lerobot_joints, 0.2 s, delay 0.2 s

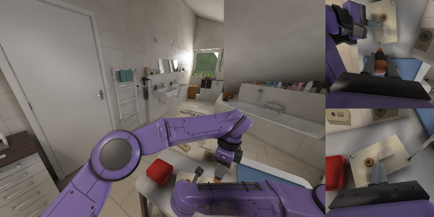R joints 101 21 74 116 17 113 80, 488 -41 56, 65 -21 -73, -31 -95 -1, 0. L joints 127 -13 68 56 102 107 91, 478 -127 212, 0 0 -100, 90 -43 0, 29. Torso joints 686. Base. Camera 137 21 590, 90 21 -38, 23 -97 0
{"right_j1.pos": 100.8, "right_j2.pos": 20.7, "right_j3.pos": 73.7, "right_j4.pos": 116.5, "right_j5.pos": 17.3, "right_j6.pos": 113.2, "right_j7.pos": 79.6, "right_grip.pos": 0, "left_j1.pos": 126.6, "left_j2.pos": -12.8, "left_j3.pos": 67.8, "left_j4.pos": 56.0, "left_j5.pos": 101.9, "left_j6.pos": 107.2, "left_j7.pos": 91.5, "left_grip.pos": 31, "t1.pos": 686.0, "forward.pos": 0.0, "left.pos": 0.0, "turn_left.pos": 0.0}

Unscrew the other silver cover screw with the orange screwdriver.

{"right_j1.pos": 99.5, "right_j2.pos": 20.8, "right_j3.pos": 73.2, "right_j4.pos": 115.6, "right_j5.pos": 17.5, "right_j6.pos": 112.3, "right_j7.pos": 79.5, "right_grip.pos": 0, "left_j1.pos": 125.3, "left_j2.pos": -13.0, "left_j3.pos": 69.4, "left_j4.pos": 55.1, "left_j5.pos": 99.3, "left_j6.pos": 108.7, "left_j7.pos": 25.4, "left_grip.pos": 0, "t1.pos": 686.0, "forward.pos": 0.2, "left.pos": 0.0, "turn_left.pos": 0.0}
